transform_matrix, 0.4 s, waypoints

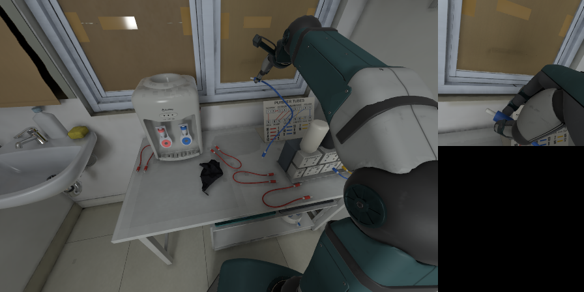R 638 161 1218, 32 41 -85, 94 -24 24, 3, tips 16 34 124, 16 58 125, 7 45 63. Base. Camera 22 190 1397, 73 15 -66, 20 -98 0
matrix: 0.111 0.941 0.320 0.638 0.878 -0.244 0.412 0.161 0.466 0.235 -0.853 1.218; gripper: 0.003; thumb: 0.016 0.034 0.124; index: 0.016 0.058 0.125; middle: 0.007 0.045 0.063
base: 0.000 0.000 0.000

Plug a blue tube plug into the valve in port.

matrix: -0.168 0.959 0.227 0.561 0.939 0.086 0.332 0.237 0.299 0.269 -0.916 1.228; gripper: 0.000; thumb: 0.021 0.057 0.115; index: 0.020 0.035 0.116
